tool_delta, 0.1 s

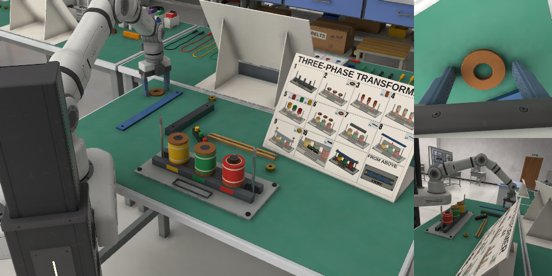R -191 806 1650, 0 100 0, 82 0 58, 77. Base. Camera 1620, 0 52 85, 100 0 0

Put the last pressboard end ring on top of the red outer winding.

R500500500500500500471 B500500500
